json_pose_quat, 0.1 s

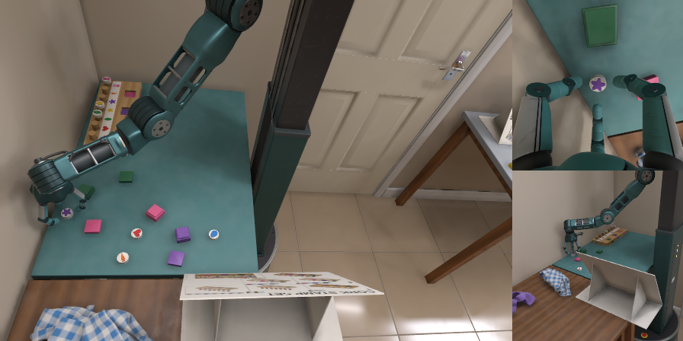R 511 256 34, 0 0 -100, -64 76 0, 55, tips 0 -36 152, 31 18 152, -31 18 152. Base. Camera 129 788 919, -16 -62 -77, -99 5 16
{"arm": {"position": [0.511, 0.256, 0.034], "rotation": [0.001, 0.343, -0.939, 0.001], "gripper": 0.055, "thumb": [0.000, -0.036, 0.152], "index": [0.031, 0.018, 0.152], "middle": [-0.031, 0.018, 0.152]}, "base": [0.000, 0.000, 0.000]}

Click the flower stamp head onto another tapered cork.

{"arm": {"position": [0.511, 0.254, 0.028], "rotation": [0.000, 0.344, -0.939, 0.001], "gripper": 0.053, "thumb": [0.000, -0.034, 0.152], "index": [0.029, 0.017, 0.152], "middle": [-0.030, 0.017, 0.152]}}
